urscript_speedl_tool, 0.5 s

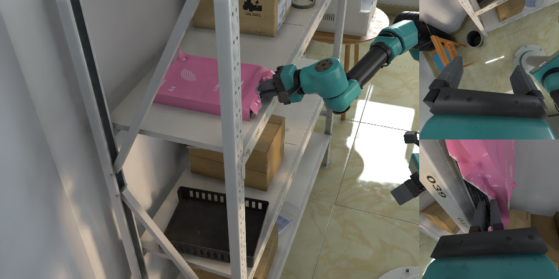R 104 797 1176, -85 38 35, -35 -92 15, 9. L 424 878 838, -46 85 26, 76 22 61, 94. Camera 2133, -4 64 77, 100 7 0

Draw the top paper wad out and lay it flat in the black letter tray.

speedl(in_tool([-0.001, 0.008, -0.007, -0.16, 0.00, 0.00]), a=5) # right
rq_move(254) # right
speedl(in_tool([0.000, 0.000, 0.000, 0.00, 0.00, 0.00]), a=5) # left
rq_move(0) # left
